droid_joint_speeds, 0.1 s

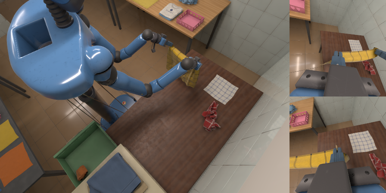R joints 10 26 102 19 -84 -21, 694 -254 333, 70 20 -68, 28 -96 0, 2. L joints -24 18 114 -6 -80 27, 621 -2 343, 75 -22 -62, -5 -96 29, 2. Torso joints 746. Base. Camera 99 -695 1232, 13 41 -90, 88 -47 -8

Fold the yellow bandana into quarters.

[0.10, -0.20, 0.28, 0.05, -0.20, -0.07, 0.97, -0.14, -0.18, 0.22, -0.06, -0.13, 0.14, 0.94, 0.000, 0.000, 0.000, 0.00]
